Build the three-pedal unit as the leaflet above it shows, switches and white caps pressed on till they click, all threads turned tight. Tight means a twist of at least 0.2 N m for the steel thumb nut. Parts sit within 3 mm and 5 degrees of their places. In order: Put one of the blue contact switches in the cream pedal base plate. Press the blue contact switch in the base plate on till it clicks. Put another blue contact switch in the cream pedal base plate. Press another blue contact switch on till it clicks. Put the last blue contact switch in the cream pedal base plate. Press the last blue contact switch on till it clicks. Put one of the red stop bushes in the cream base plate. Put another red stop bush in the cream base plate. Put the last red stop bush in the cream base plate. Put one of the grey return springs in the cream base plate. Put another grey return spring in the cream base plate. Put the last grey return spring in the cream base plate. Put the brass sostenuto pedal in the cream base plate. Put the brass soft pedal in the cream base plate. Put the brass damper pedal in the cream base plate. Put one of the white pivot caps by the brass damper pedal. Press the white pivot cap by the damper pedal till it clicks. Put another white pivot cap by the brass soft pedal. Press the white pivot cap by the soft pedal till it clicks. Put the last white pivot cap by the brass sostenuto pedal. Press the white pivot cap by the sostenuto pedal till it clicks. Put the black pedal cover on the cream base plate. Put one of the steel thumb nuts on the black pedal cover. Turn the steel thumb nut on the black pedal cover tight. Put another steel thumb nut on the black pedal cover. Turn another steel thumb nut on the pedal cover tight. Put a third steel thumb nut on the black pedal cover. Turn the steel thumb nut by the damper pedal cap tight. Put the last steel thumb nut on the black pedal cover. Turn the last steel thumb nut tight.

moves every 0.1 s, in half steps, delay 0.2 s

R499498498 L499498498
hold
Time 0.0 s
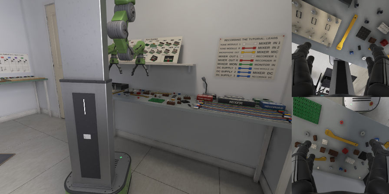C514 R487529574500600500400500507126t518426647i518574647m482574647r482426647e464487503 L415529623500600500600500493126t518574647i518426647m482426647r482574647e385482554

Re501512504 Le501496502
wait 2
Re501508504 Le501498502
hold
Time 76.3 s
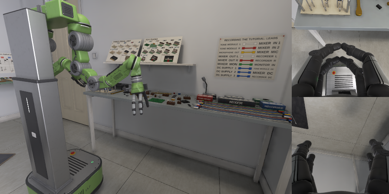C514 R496565429518598491523505597126t518426647i518574647m482574647r482426647e423536467 L361554559531577556589498454000t518508646i518495646m482492646r482505646e272539524

Re500504500 Le503504501
R498502501e501504502 Lm500503499e503504501
R500502500e502510499 Lr500497498e506512501
R500510500e502516499
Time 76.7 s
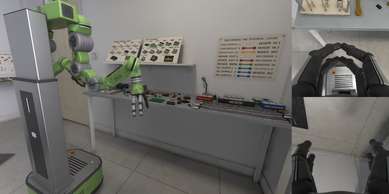C514 R496566429518598491523505597126t518426647i518574647m482574647r482426647e423537467 L361554559531577556589498454000t518508646i518495646m482492646r482505646e272540524

R498512501e502516499 L500502500
R498510501e500512500 Li500504498
R500508500
hold
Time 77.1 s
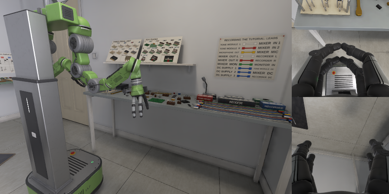C514 R496568429518598491523505597126t518426647i518574647m482574647r482426647e423540467 L361554559531577556589498454000t518508646i518495646m482492646r482505646e274542524

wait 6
Lr500496499
hold
Lm500504499
hold
hold
hold
B501498500
B504494500
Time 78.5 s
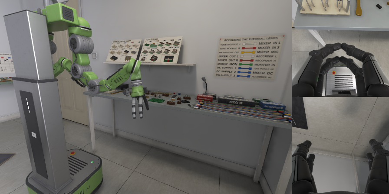C514 R496569429518598491523505597126t518426647i518574647m482574647r482426647e423541467 L361554558531577556589498454000t518508646i518495646m482492646r482505646e274543524

B508487500
B512480500
B517473500
B521467500
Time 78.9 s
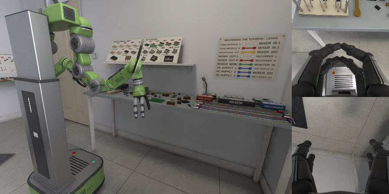C514 R499569429519598491523505597126t518426647i518574647m482574647r482426647e426541467 L364554559531577556589497454000t518508646i518495646m482492646r482505646e277543524

B524461500
B527455500
B530451500
B533447500
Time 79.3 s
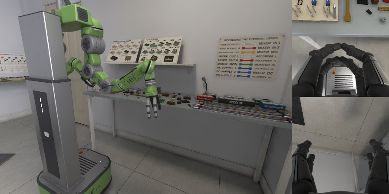C514 R517569431518598491523505597126t518426647i518574647m482574647r482426647e442541469 L382554561531577556589498454000t518508646i518495646m482492646r482505646e293543526

B535444500
B536441501
Li500503499 B537440501
B538439500
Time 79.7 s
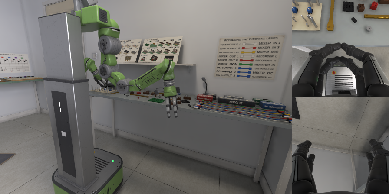C514 R545569434518598491523505597126t518426647i518574647m482574647r482426647e468541472 L410554564531577556589498454000t518508646i518495646m482492646r482505646e319543529

Lm500503498 B538439500
B537440500
B536442500
B535444500
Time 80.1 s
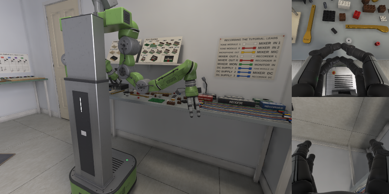C514 R576570438518598491523505597126t518426647i518574647m482574647r482426647e499541475 L440554567531577556589498454000t518508646i518495646m482492646r482505646e350543532

Lr500497498 B533447500
B530451500
B527456500
B524461500
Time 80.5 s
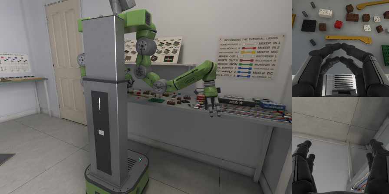C514 R604570441518598491523505597126t518426647i518574647m482574647r482426647e527541479 L468554570531577556589498454000t518508646i518495646m482492646r482505646e378543535

B520467500
B516473501
Li500504498 B513479501
B509486500
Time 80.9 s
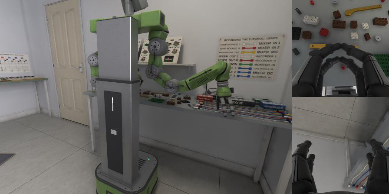C514 R622570443518598491523505597126t518426647i518574647m482574647r482426647e547541481 L487554572531577556589498454000t518508646i518495646m482492645r482505646e398543537

B504494499
hold
hold
hold
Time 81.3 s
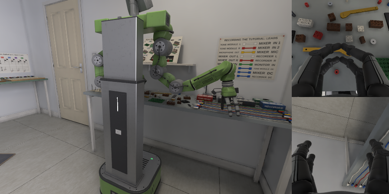C514 R628570444518598491523505597126t518426647i518574647m482574647r482426647e555541482 L493554573531577556589498454000t518508646i518495646m482492645r482505646e405543538

hold
hold
hold
hold
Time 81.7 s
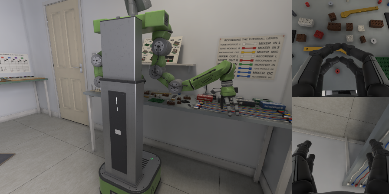C514 R627569443518598491523505597126t518426647i518574647m482574647r482426647e555541481 L492554573531577556589498454000t518508646i518495646m482492645r482505646e405543538

hold
L505500504i500503499m500503499r500497499
L518502509500502500500t500504500i500496500m500497500r500504500
L539504515500506500500t500511501i500487501m500489501r500513501
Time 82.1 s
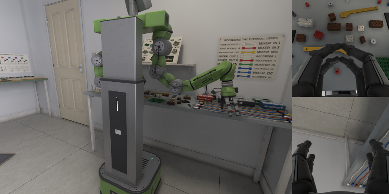C514 R628569443518598491523505597126t518426647i518574647m482574647r482426647e555541482 L492554573531577556589498454000t518508646i518495646m482492645r482505646e405543538

L556506522500510500500t500515501i500483501m500485501r500517501
L573506530502512499500t500511501m500488501
L587508535502512499500t500505500m500494500r500507500
L594508538502514499500i500498500r500502500
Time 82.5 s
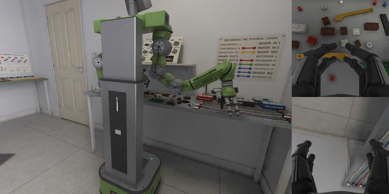C514 R628569443518598491523505597126t518426647i518574647m482574647r482426647e555541482 L502555577533577555586498450022t518520647i518482647m482481646r482518646e414546536

L595508540502516499500t500499500
L595508540501516497500t500499500m500501500
L594508538501514497500r500499500
L595506537501514497500t500499500
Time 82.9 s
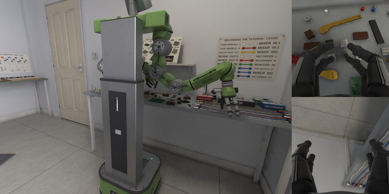C514 R628570443518598491523505597126t518426647i518574647m482574647r482426647e555541482 L523557585538577552581499441028t518522647i518478647m482478646r482522646e433550537

L595508537502516499500t500499500i500501499
L595508537502516499500
L595508537501514497500i500501500
L594508538501514497500
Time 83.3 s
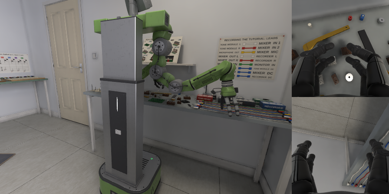C514 R628569443518598491523505597126t518426647i518574647m482574647r482426647e554541482 L541559591543576548575499434027t518521647i518478647m482479646r482521646e451550542

L594508538501516497500
L592508536501516497500
L590506533502514496500
L578506529505512494500
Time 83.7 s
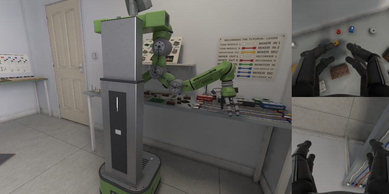C514 R628570443518598491523505597126t518426647i518574647m482574647r482426647e554541482 L565561601548576543567500426025t518521647i518479647m482479646r482521646e467546548

L568506526508512490500
L562506523510512486500
L561504522510510483500
L561506522508510487500
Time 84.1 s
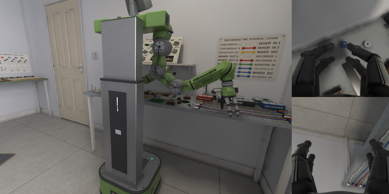C514 R628570444518598491523505597126t518426647i518574647m482574647r482426647e554541482 L582563607555572542560500420025t518521647i518479647m482479646r482521646e479542554

L558508521504510495500
L548514518500508500500
L535518512496506505500
L518520505495504506500
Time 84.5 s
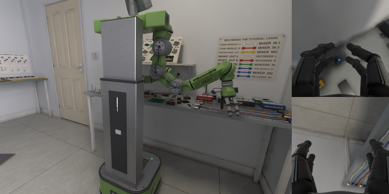C514 R628569444518598491523505597126t518426647i518574647m482574647r482426647e554541482 L596564612562567541555500416025t518521647i518479647m482479646r482521646e486538557

L506516501494502509500
L497512499494500509500
L498504501495500506500
L499504498496500505500
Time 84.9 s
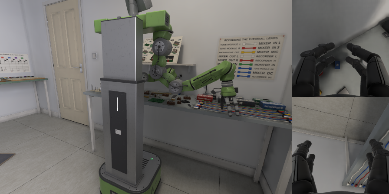C514 R628569444518598491523505597126t518426647i518574647m482574647r482426647e554541482 L600569613558572537553500415025t518521647i518479647m482479646r482521646e492534560

L499498498
hold
hold
L497498499
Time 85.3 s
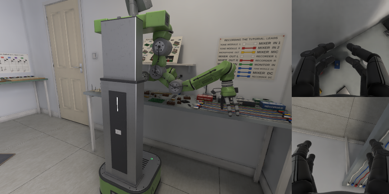C514 R628570444518598491523505597126t518426647i518574647m482574647r482426647e554541482 L600569613556575535553500415025t518521647i518479647m482479646r482521646e493532561

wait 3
L489496498
L480498499
L478508500496500508500
L484520501490500514500
L494528502492500513500
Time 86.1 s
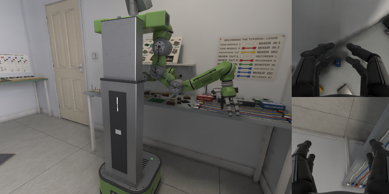C514 R628570444518598491523505597126t518426647i518574647m482574647r482426647e554541482 L598569613556575535553500415025t518521647i518479647m482479646r482521646e492533561

L497534499494500509500
L499526498
L497516499
L496506498500500500500
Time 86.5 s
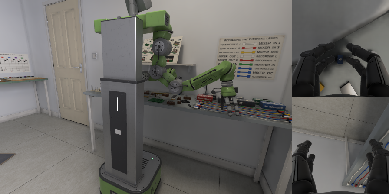C514 R628570444518598491523505597126t518426647i518574647m482574647r482426647e554541482 L596575613549581531553500415025t518521647i518479647m482479646r482521646e494530563

hold
hold
Lt500497500i500503500m500502500r500498500
Lt500495500i500506500m500504500r500495500
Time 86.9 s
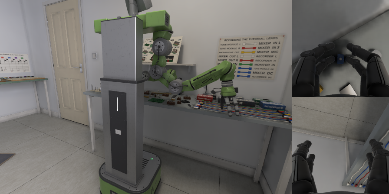C514 R628569443518598491523505597126t518426647i518574647m482574647r482426647e554541482 L596578613549582531553500415025t518521647i518479647m482479646r482521646e494530563

Lt500495500m500504500
Lt500495500i500505500m500504500r500495500
Lm500504500r500496500
Lt500499500i500502499m500501500r500499500
Lt500494498i500510496m500509497r500491497
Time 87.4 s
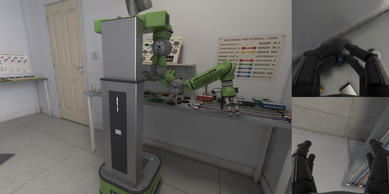C514 R628570444518598491523505597126t518426647i518574647m482574647r482426647e554541482 L596578613549582530553500415014t518515647i518485647m482483646r482516646e494530563

L497492499t500489495i500517492m500516493r500484493
L497484499t500487494i500518492m500519492r500481491
L497472499502500496500t500505502i500493503m500501501r500500501
L496464498504500492500m500501501r500500501
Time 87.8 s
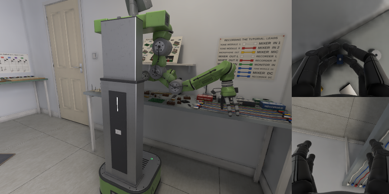C514 R628570444518598491523505597126t518426647i518574647m482574647r482426647e554541482 L596578613549582530553500415000t518508645i518494643m482486646r482513646e494530563

L495464496508500487500t500505502m500502501
L495466496510500483500r500498500
L494476499510500486500m500503500
L496484498508500490500m500503499r500497499
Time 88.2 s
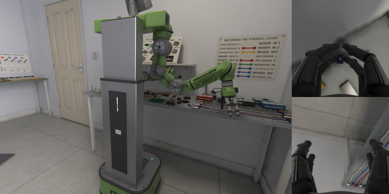C514 R628570444518598491523505597126t518426647i518574647m482574647r482426647e554541482 L596571613553578533553500415008t518513646i518489646m482485647r482515647e492532562

L497492499m500504499
Lr500496499
hold
Lm500504498
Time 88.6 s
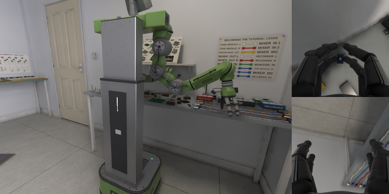C514 R628570443518598491523505597126t518426647i518574647m482574647r482426647e554541482 L595567613559572537553500415009t518513646i518487646m482486648r482515647e488536560

Lr500495498
L496496498501500497500
L496496498502500496500m500505498
L496488498506500491500r500495498
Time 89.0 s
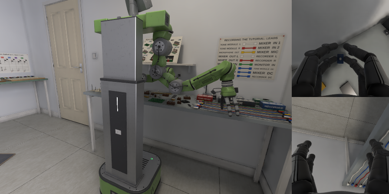C514 R628570444518598491523505597126t518426647i518574647m482574647r482426647e554541482 L595567613559572537553500415009t518513646i518487646m482486647r482515648e488536560

L495474496510500483500
L493460497513500479500r500494498
L492446496516500477500
L492442496516500477500m500506498
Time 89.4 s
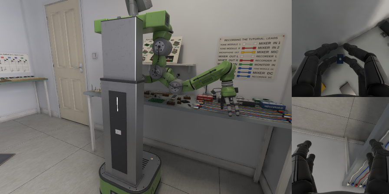C514 R628570444518598491523505597126t518426647i518574647m482574647r482426647e554541482 L595565613564566540553500415009t518513646i518487646m482486647r482514647e485538558

L493446497513500479500
L494454499510500483500r500493498
L496470498508500487500
L496484498504500492500m500507497
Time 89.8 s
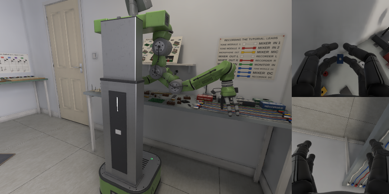C514 R628569443518598491523505597126t518426647i518574647m482574647r482426647e554541482 L594553612573551546553500415009t518513646i518487646m482486647r482514647e480542555

L497492499r500493497
hold
hold
hold
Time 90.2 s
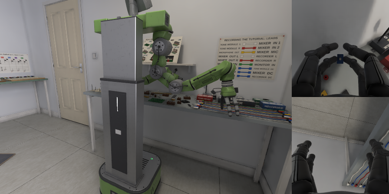C514 R628570444518598491523505597126t518426647i518574647m482574647r482426647e554541482 L594548612576545547553500415009t518513646i518487646m482486647r482514647e478544555

Lm500508498r500492497 B499501500
B498505500
B495511500
B491517500
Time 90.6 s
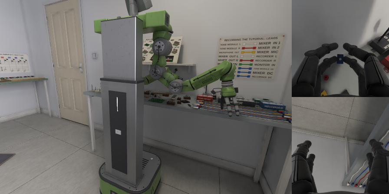C514 R628570443518598491523505597126t518426647i518574647m482574647r482426647e554541482 L594548612576545547553500415009t518513646i518487646m482486647r482514647e478543555

B488523500
Lm500509497 B485529500
B482534500
Lr500491497 B480539500
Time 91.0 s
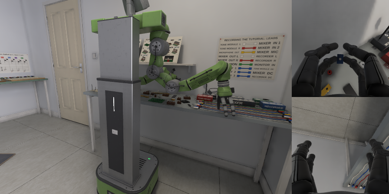C514 R620570443518598490523505597126t518426647i518574647m482574647r482426647e547541481 L587548612576545547553500415009t518513646i518487646m482486647r482514647e470544554

B478544500
Lm500509496 B475548500
B473552500
B471555500
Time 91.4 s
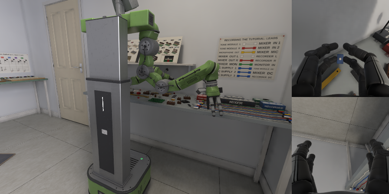C514 R602570443518598491523505597126t518426647i518574647m482574647r482426647e528541481 L568548611576545547553500415009t518513646i518487646m482486647r482514647e452544554

B470558500
B468561501
Lr500490496 B468564500
Lm500510496 B467565500
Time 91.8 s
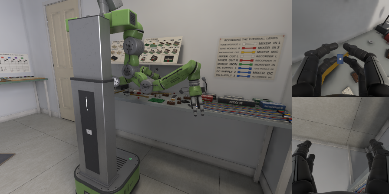C514 R575570442518598491523505597126t518426647i518574647m482574647r482426647e502541480 L541548610576545547553500415009t518513646i518487646m482486647r482514647e425544553

B466565500
B466565501
Lr500490496 B466565500
Lr500489496 B467565500
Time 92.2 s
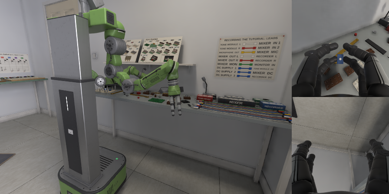C514 R544569441518598490523505597126t518426647i518574647m482574647r482426647e471541479 L510548610576545547553500415009t518513646i518487646m482486647r482514647e394544552

B467564500
B469561500
B470558500
B472555500
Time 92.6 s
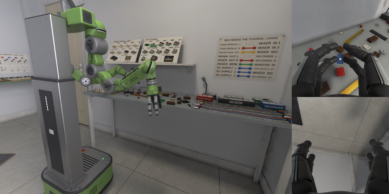C514 R513569440518598491523505597126t518426647i518574647m482574647r482426647e439541478 L479548609576545547553500415009t518513646i518487646m482486647r482514647e363543551

B473552500
B475548500
Lm500511496 B477544500
Lr500488496 B480539500
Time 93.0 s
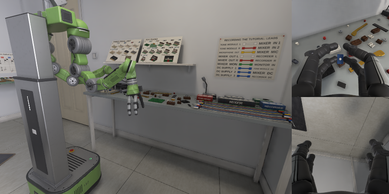C514 R486569439518598491523505597126t518426647i518574647m482574647r482426647e413541477 L452548608576545547553500415009t518513646i518487646m482486647r482514647e336543550

B483533500
B486528501
B488522501
B491517500
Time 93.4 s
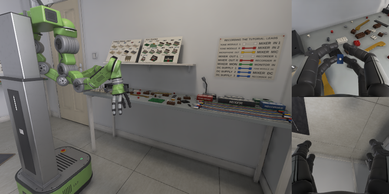C514 R466569438518598491523505597126t518426647i518574647m482574647r482426647e393541476 L432548607576545547553500415009t518513646i518487646m482486647r482514647e317543549

B495511499
Lm500512496
hold
hold
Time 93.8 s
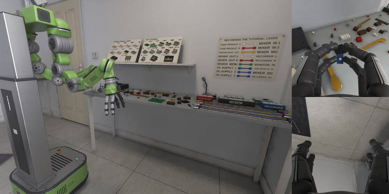C514 R458569438518598491523505597126t518426647i518574647m482574647r482426647e385541476 L424548607576545547553500415009t518513646i518487646m482486647r482514647e308543549

Lr500488495
hold
hold
hold
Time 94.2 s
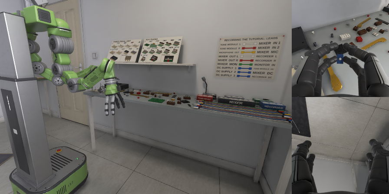C514 R458570438518598491523505597126t518426647i518574647m482574647r482426647e385541476 L424549607576545547553500415009t518513646i518487646m482486647r482514647e308543549

hold
Lm500513495r500487495
hold
hold
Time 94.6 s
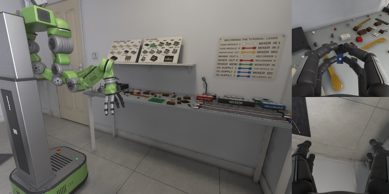C514 R458569438518598491523505597126t518426647i518574647m482574647r482426647e384541476 L424548607576545547553500415009t518513646i518487646m482486647r482513647e308544549

L489500505500498500500
L479502512499494503500
L465508524499490506500
L450512534497486507500
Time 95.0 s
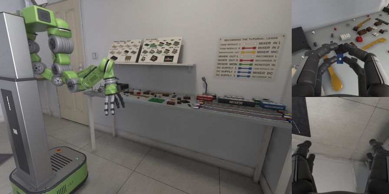C514 R458570438518598491523505597126t518426647i518574647m482574647r482426647e384541476 L423549607576545548554500416009t518513646i518487646m482486647r482513647e308544549

L435516547497480509500
L423518554495476511500
L418522558495474513500
L418522561495474513500m500514494
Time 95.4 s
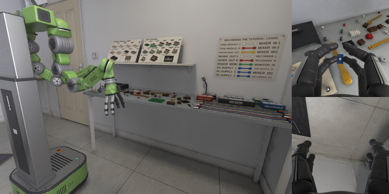C514 R458570438518598491523505597126t518426647i518574647m482574647r482426647e384541476 L413552615568550554562501421010t518513646i518487646m482486647r482513647e304545550

L418520561495474513500
L418522561493474512500r500487494
L418522561493474512500
L418522561492474513500
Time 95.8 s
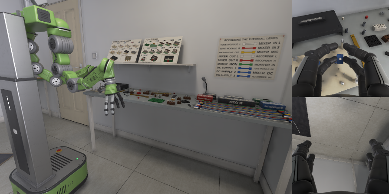C514 R458569438518598491523505597126t518426647i518574647m482574647r482426647e384541476 L396557628552558563575505434010t518513646i518487646m482486647r482513647e300546552

L418522558492474513500
L422522556493476512500
L430524550495478511500
L442524542494482509500
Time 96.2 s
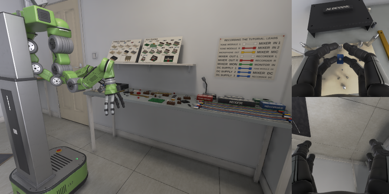C514 R458569438518598491523505597126t518426647i518574647m482574647r482426647e384541476 L378562642535565568585508448010t518513646i518487646m482487647r482514646e298545555

L462528526497488507500r500486494
L482528512499494503500m500514494
L492524503
L497516499
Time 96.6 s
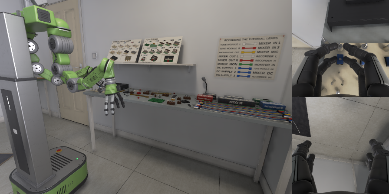C514 R458569438518598491523505597126t518426647i518574647m482574647r482426647e384541476 L366568651522569569591512459010t518513646i518487646m482487647r482514646e297545558

Lr500486495
L499502498
hold
hold
